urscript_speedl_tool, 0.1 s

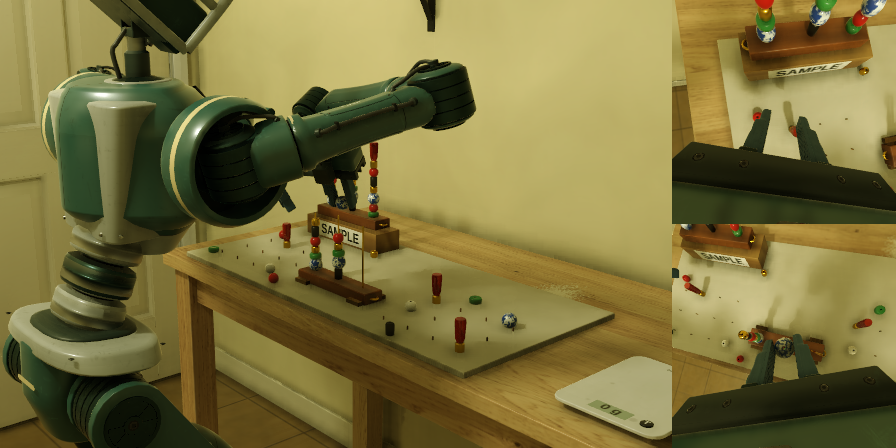R 10 399 1627, 22 86 45, 90 -1 -43, 25. L -112 485 1951, 47 87 15, 31 0 -95, 36. Base. Camera 590, 0 26 96, 100 1 0

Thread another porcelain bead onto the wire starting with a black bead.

speedl(in_tool([-0.036, -0.039, -0.008, 0.00, 0.00, 0.00]), a=5) # right
rq_move(206) # right
speedl(in_tool([-0.044, -0.123, 0.098, 0.00, 0.00, 0.00]), a=5) # left
rq_move(172) # left
set_base([0.000, 0.000, 0.00])
